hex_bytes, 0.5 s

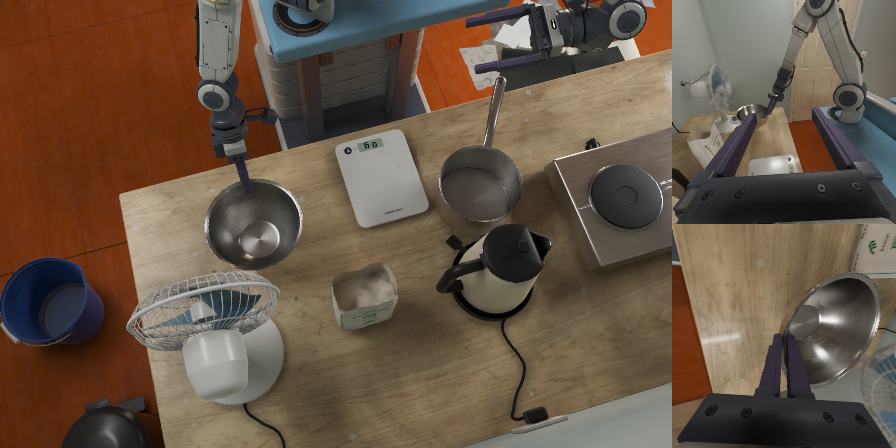R -203 1217 527, 10 92 -39, 24 -40 -88, 6. L 234 938 670, -98 15 -11, -13 -9 99, 80. Camera 1365, -1 94 34, 100 1 0

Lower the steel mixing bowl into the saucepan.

80F8127F3800800800FFF800800800800800800000
